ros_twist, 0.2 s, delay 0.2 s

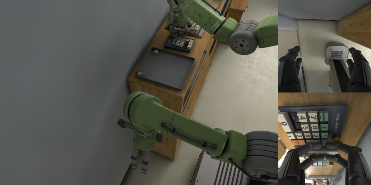R 526 -368 37, 1 -31 -95, 100 3 0, 4, tips 19 -11 130, 18 9 130, -18 10 129, -18 -9 130. L 419 242 63, 0 0 -100, 0 -100 0, 126, tips 18 74 147, 18 -74 147, -18 -74 147, -18 74 147. Base. Camera 284 452 749, 31 -48 -82, -90 -43 -9

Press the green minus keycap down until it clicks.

right_twist: {linear: {x: -0.004, y: -0.003, z: -0.048}, angular: {x: 0.00, y: 0.00, z: 0.00}}
right_gripper: {position: 0.000}
right_thumb: {thumb_x: 0.000, thumb_y: 0.017, thumb_z: -0.007}
right_index: {index_x: 0.000, index_y: -0.026, index_z: -0.011}
right_middle: {middle_x: 0.000, middle_y: -0.026, middle_z: -0.010}
right_ring: {ring_x: 0.000, ring_y: 0.022, ring_z: -0.010}
left_twist: {linear: {x: -0.002, y: 0.002, z: 0.000}, angular: {x: 0.00, y: 0.00, z: 0.00}}
left_gripper: {position: 0.126}
left_thumb: {thumb_x: 0.000, thumb_y: 0.000, thumb_z: 0.000}
left_index: {index_x: 0.000, index_y: 0.000, index_z: 0.000}
left_middle: {middle_x: 0.000, middle_y: 0.000, middle_z: 0.000}
left_ring: {ring_x: 0.000, ring_y: 0.000, ring_z: 0.000}
cmd_vel: {linear: {x: 0.000, y: 0.000}, angular: {z: 0.00}}
